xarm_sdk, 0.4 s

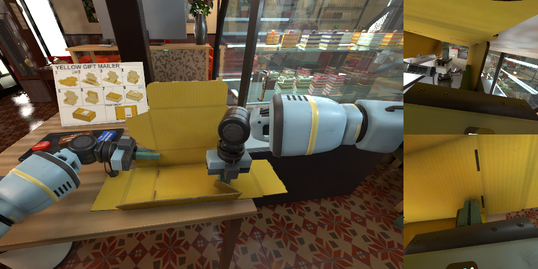R 538 -97 18, -1 7 -100, 5 -100 -7, 3. L 647 108 60, 3 -98 -21, 100 2 4, 2. Base. Camera 243 -8 408, 82 -7 -56, -9 -100 0
right.set_servo_cartesian([538.4, -96.9, 18.4, -176.1, 0.4, 2.7])
right.set_gripper_position(27)
left.set_servo_cartesian([647.2, 108.1, 59.9, 168.3, 77.8, 79.9])
left.set_gripper_position(19)
base.move(0.0, 0.0, 0.0)

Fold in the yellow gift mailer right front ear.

right.set_servo_cartesian([527.6, -91.8, 22.0, -175.6, 0.2, 2.6])
right.set_gripper_position(53)
left.set_servo_cartesian([646.5, 107.0, 54.9, 170.6, 77.7, 82.3])
left.set_gripper_position(1)
